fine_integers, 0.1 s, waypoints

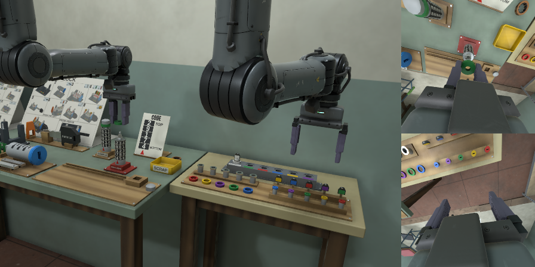R 394 -345 993, 0 0 -100, 0 -100 0, 94. L 419 286 978, 0 0 -100, 14 -99 0, 32. Base. Camera -416 -399 1244, 87 40 -27, 43 -90 5
39420,-34476,99347,31416,-2,2,9400,41869,28572,97809,-31291,-2252,-46,3238,0,0,0

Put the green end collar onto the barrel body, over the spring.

39418,-34479,99325,31416,-2,0,9400,41847,28587,97058,-31356,-2259,16,0,7,-18,-2
